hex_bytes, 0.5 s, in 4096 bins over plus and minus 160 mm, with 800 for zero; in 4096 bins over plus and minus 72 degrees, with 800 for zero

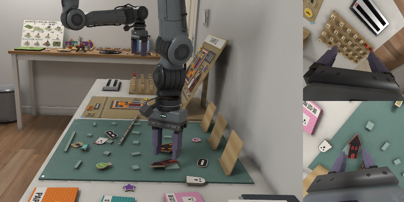R 57 369 753, 2 100 -8, -86 6 51, 48. L -60 222 1648, 0 100 0, -53 0 85, 94. Base. Camera 1214, 1 29 96, 100 -4 0

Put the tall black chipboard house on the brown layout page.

7EE81D85585187DA1C7D1800800800800800800000800800800
